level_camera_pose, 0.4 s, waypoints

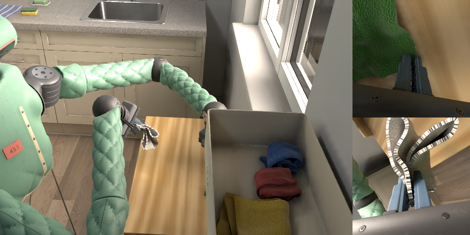R -117 768 1070, 40 72 57, -42 70 -58, 10. L 167 918 1066, 5 100 -4, -76 7 65, 4. Camera 933, 1 56 83, 100 -3 0
R471692518540572557458570442010 L542730517505600496424507565004

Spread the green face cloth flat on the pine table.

R475674507540573555457568441000 L543730515505600496424506564005
